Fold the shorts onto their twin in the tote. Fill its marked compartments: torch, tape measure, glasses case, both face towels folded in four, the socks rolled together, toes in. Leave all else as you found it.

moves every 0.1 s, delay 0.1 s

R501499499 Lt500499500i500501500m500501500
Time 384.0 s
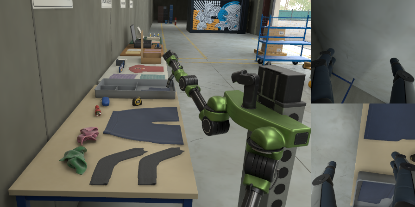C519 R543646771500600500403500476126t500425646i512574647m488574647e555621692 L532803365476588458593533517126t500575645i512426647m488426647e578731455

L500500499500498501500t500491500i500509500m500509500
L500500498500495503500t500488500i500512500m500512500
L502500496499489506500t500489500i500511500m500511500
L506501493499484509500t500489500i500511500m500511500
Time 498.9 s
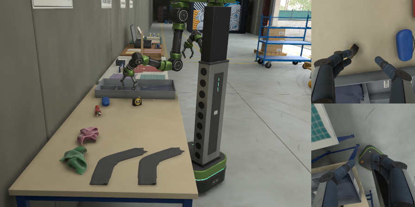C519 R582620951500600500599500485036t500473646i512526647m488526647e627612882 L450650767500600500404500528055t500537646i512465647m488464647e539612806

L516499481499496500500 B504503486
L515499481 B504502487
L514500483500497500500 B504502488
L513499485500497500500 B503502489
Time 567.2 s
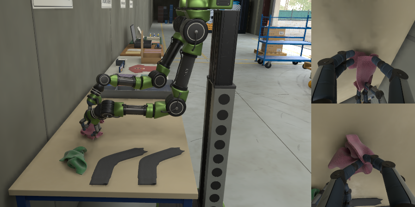C519 R411664643504600503577495563008t500493646i512508647m488529647e504613683 L409670609470586540410460518040t500529646i512472646m488472647e527622588

L506500510509500508500
L505500508507500506500
hold
hold
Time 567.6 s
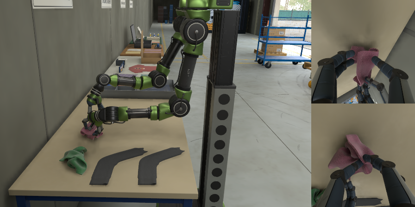C519 R411664643504600503577495563008t500493646i512508647m488529647e504613683 L410670612463579549414451513040t500529646i512472646m488472647e532623588

hold
hold
hold
hold
L501500501
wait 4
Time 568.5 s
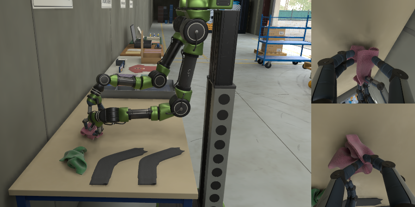C519 R411664643504600503577495563008t500493646i512508647m488529647e504613683 L410671612462578550414450513040t500529646i512472646m488472647e532623588

L501501502
L500502502
L499504503
L498505504
L497507505
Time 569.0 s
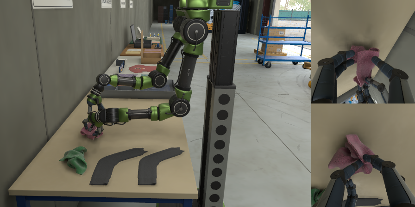C519 R411664643504600503577495563008t500493646i512508647m488529647e504613683 L410672613462578550414450513040t500529646i512472646m488472647e532623588

L497509506
L496510507
L496509507
L496509506
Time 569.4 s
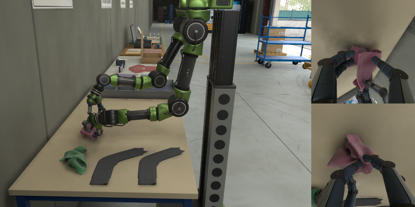C519 R411664643504600503577495563008t500493646i512508647m488529647e504613683 L409675615462578550414450513040t500529646i512472646m488472647e530623588

L497507505
L498506504
L499504503
hold
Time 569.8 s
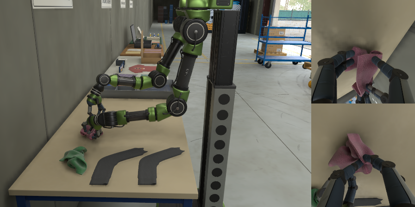C519 R411664643504600503577495563008t500493646i512508647m488529647e504613683 L408678616462578550414450513040t500529646i512472646m488472647e528623588

hold
L500499501
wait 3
Lt500495500i500504500m500505500
hold
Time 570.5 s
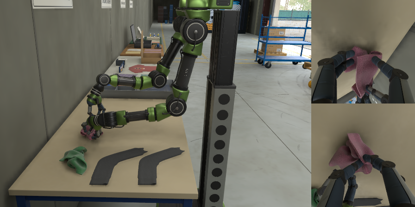C519 R411664643504600503577495563008t500493646i512508647m488529647e504613683 L407678617462578550414450513040t500529646i512472646m488472647e528623588

Lt500495500i500504500m500505500
Lt500495500i500504500m500505500
Lt500495500i500504500m500505500
Lt500495500i500504500m500505500
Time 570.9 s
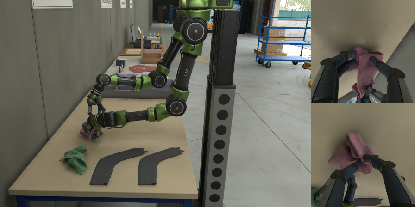C519 R411664643504600503577495563008t500493646i512508647m488529647e504613683 L407678617462578550414450513027t500522646i512478646m488478647e528623588

Lt500495500i500504500m500505500
Lt500495500i500504501m500505500
Lt500495500i500504501m500506500
Lt500495500i500505500m500506500
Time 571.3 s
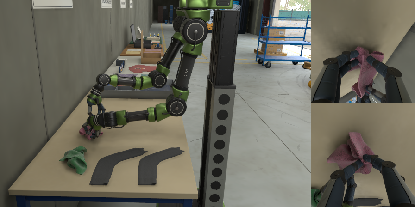C519 R411664643504600503577495563008t500493646i512508647m488529647e504613683 L407678617462578550414450513016t500516646i512482647m488484647e528623588

Lt500495500i500506500m500506500
Lt500495500i500506500m500506500
Lt500494500i500506500m500506500
Lt500494500i500506500m500506500
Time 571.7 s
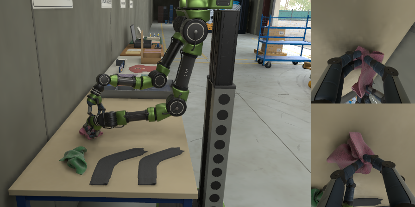C519 R411664643504600503577495563008t500493646i512508647m488529647e504613683 L407678617462578550414450513003t500510646i512488647m488491647e528623588

Lt500494500i500506500m500506500
Lt500493499i500506499m500507499
Lt500497498i500507499m500508498
Lt500492496i500505498m500509496
